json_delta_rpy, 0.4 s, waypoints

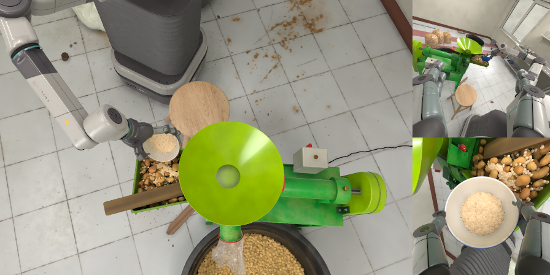R 430 -632 870, 43 26 -87, -55 -68 -48, 108, tips 0 -62 146, 12 62 147, -12 63 147. L 487 30 1236, 13 -94 -30, -89 -24 38, 126, tips 0 75 145, 12 -74 147, -12 -74 147. Camera 646 -827 1817, -10 28 -96, 89 45 4

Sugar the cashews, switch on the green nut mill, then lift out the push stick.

{"right": {"position": {"x": 9.3, "y": -7.6, "z": -3.5}, "rotation": {"roll": 13.7, "pitch": 4.2, "yaw": -7.4}, "grip": 0.74, "thumb": {"thumb_x": 0.0, "thumb_y": 24.0, "thumb_z": 2.0}, "index": {"index_x": 0.0, "index_y": -23.0, "index_z": 2.0}, "middle": {"middle_x": 0.0, "middle_y": -25.0, "middle_z": 2.0}}, "left": {"position": {"x": -0.1, "y": 0.1, "z": 0.0}}}
